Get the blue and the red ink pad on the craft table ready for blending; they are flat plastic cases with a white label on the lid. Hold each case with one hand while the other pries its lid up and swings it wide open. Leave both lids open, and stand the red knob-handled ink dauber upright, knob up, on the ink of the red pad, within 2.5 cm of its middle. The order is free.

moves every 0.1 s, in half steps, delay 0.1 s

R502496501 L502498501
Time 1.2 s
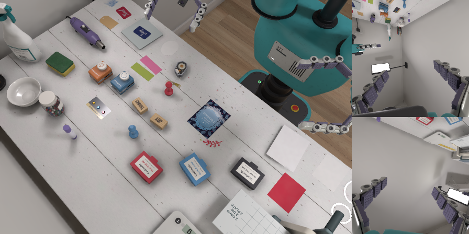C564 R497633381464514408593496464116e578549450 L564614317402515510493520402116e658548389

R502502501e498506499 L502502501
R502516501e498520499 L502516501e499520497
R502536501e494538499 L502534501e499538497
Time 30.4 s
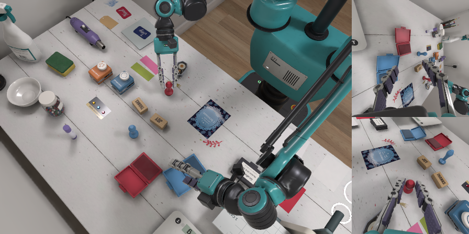C564 R497710384508570429401500489030e537585440 L508688295442568545447426541070e609602337

hold
hold
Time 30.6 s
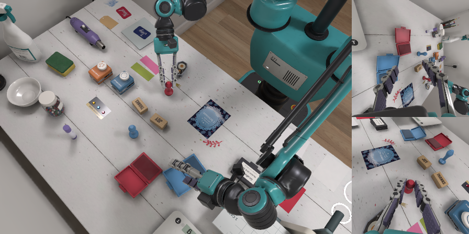C564 R497710384508571430401500489023e537585440 L508688295442568545447426541070e609602337

hold
R499478486499500502493
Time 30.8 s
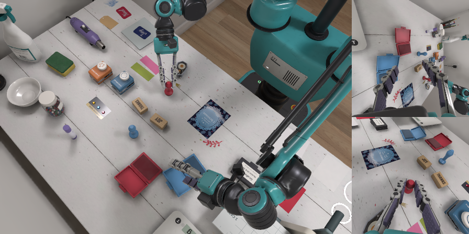C564 R497710384508571430401500489023e537585440 L508688295442568545447426541070e609602337

R495458470499500502504
R490440442
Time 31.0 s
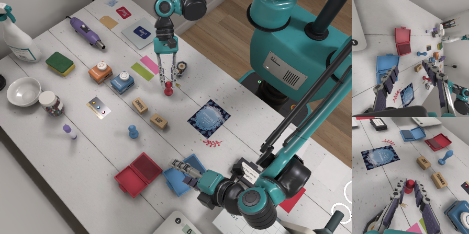C564 R497709384508570429401500489023e538585440 L508688295442568545446426541070e609602337

R485434422
R480438403
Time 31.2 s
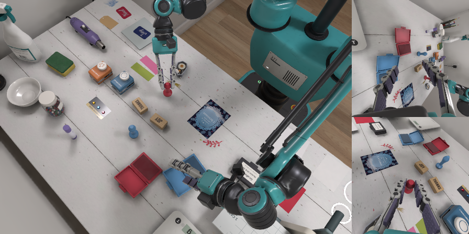C564 R496702377508571430401500489023e544581438 L508688295442568545447426541070e609602337

R476446392
R475456387
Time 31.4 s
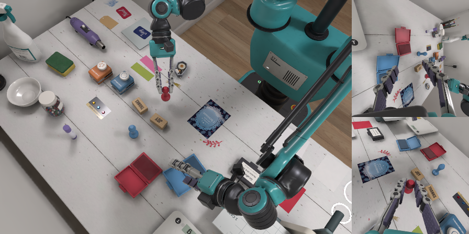C564 R494699371508571430401500489023e546580437 L508688295442568545447426541070e609602337

R473464381
R474474379499500502500
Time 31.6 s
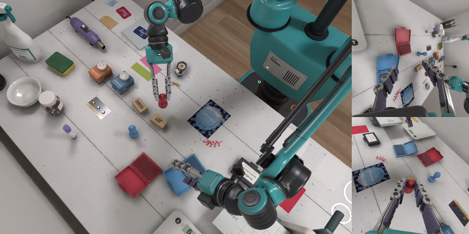C564 R491695359508571430401500489023e548579432 L508688295442568545447426541070e609602337

R472484378
R472492378
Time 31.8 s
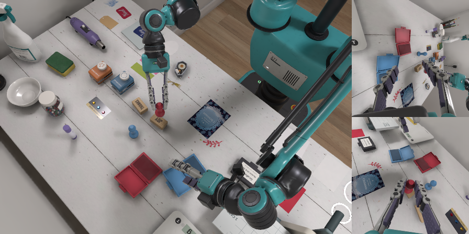C564 R489694349508571430401500489023e548581428 L508688295442568545446426541070e609602337

R472498378
R474506379
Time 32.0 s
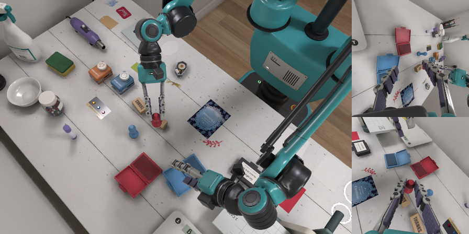C564 R487693341508571430401500488023e547582426 L508688295442568545446426541070e609602337

R474516379
R475528382
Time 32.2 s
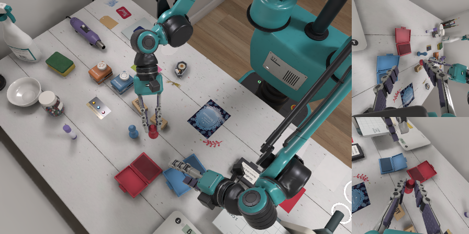C564 R484695329508571430401500489023e545587419 L508688295442568545446426541070e609602337

R474536388
R478540409
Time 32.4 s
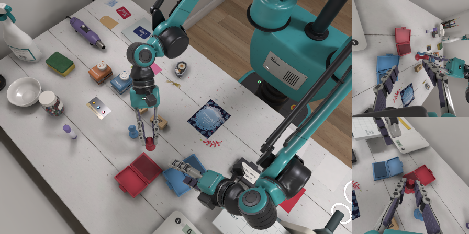C564 R482697319508571430401500489023e543592414 L508688295442568545446426541070e610601337

R484538432
R491528461
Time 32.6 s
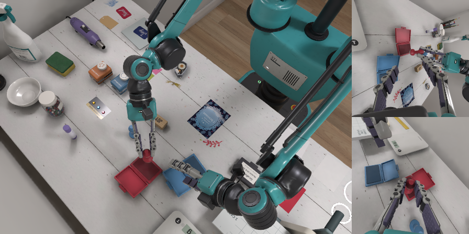C564 R481701313508571430401500489023e541597410 L508688295442568545446426541070e610601337

hold
R500504496500500500500
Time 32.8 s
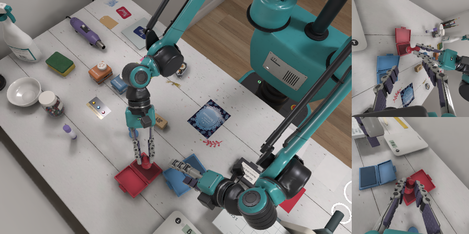C564 R480703311508571430401499489023e540598409 L508688295442568545446426541070e610601337

hold
hold
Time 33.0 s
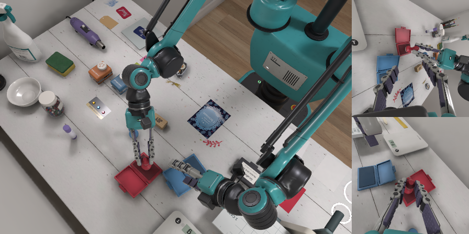C564 R480703310508571430401500489023e540599408 L508688295442568545447426541070e610601337

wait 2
R501496503
R500494504
hold
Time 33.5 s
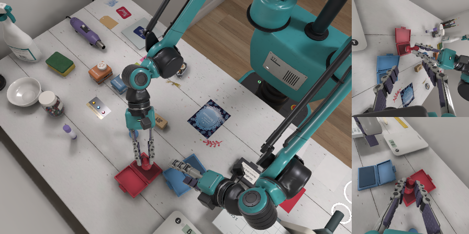C564 R480703310508571430401500489023e540599408 L508688295442568545447426541070e610601337

hold
hold
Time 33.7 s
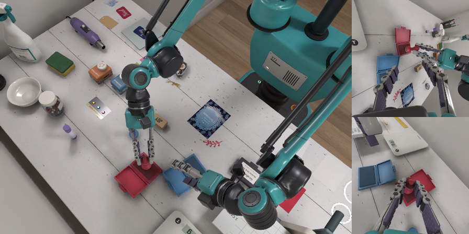C564 R480703311508571430401500489023e540599408 L508688295442568545447426541070e610602337

hold
R500510500
R501520498
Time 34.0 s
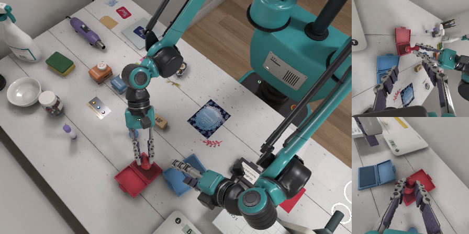C564 R480703311508571430401500489023e539599408 L508688295442568545447426541070e610602337

R501522498
R503516499
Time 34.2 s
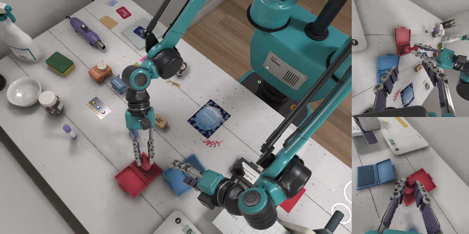C564 R480706310508571430401500489023e539601408 L508688295442568545447426541070e610602337

R502506501
hold
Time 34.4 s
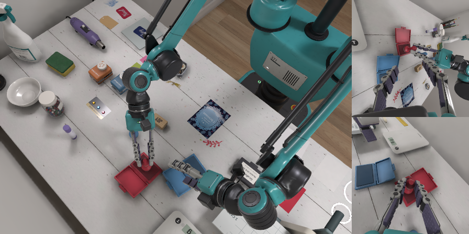C564 R480706310507571429401499489023e538601407 L508688295442568545447426541070e610601337

hold
hold
R502500501501500498540
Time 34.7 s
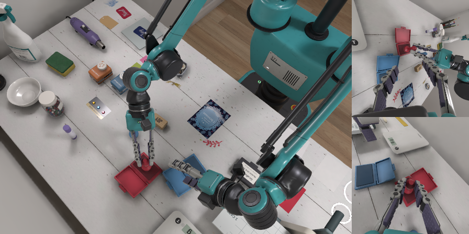C564 R480706310508570429401499489023e538601407 L508688295442568545447426541070e610602337

R502500501501500498540
R502500501500500500540
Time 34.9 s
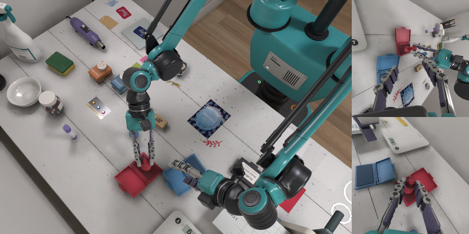C564 R480707310508571430401500489041e538601407 L508688295442568545447426541070e609602337

R502496501500500500524
hold
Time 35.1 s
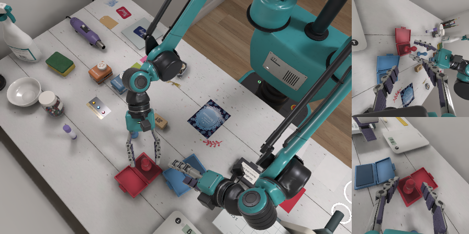C564 R480707310508571430401500489065e538601407 L508688295442568545447426541070e610602337

hold
R501490507
R499476515
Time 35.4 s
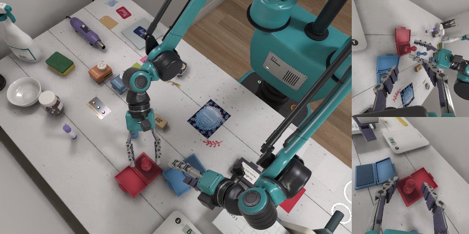C564 R480707310508571430401500489065e538601407 L508688295442568545447426541070e610601337

R498454529
R496430541
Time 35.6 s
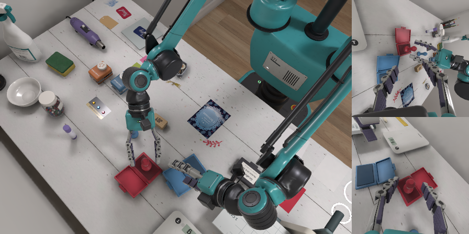C564 R480705312508571430401500489065e539599409 L508688295442568545447426541070e610602337

R496408550
R498392551
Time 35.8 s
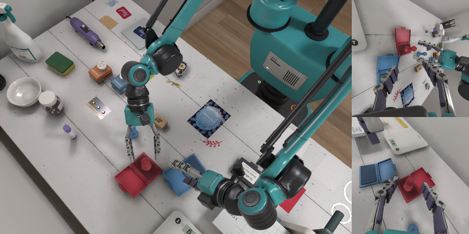C564 R479700315508571430401500489065e541594412 L508688295442567545447426541070e610602337

R498390546
R499400536
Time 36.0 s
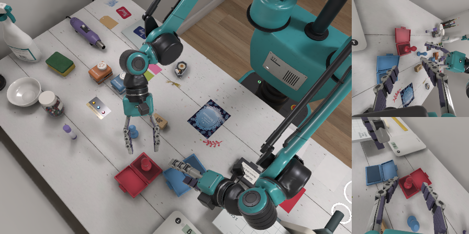C564 R479693318508571430401500489065e543591414 L508688295442567545447426541070e610602337

R498424524
R500454513
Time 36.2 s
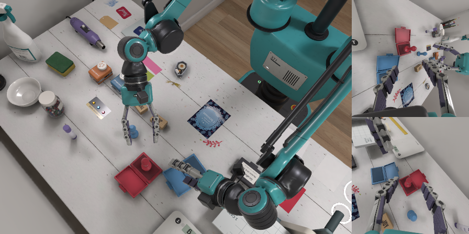C564 R479683322508571430401500489065e547585420 L508688295442567545447426541070e610602337

hold
hold
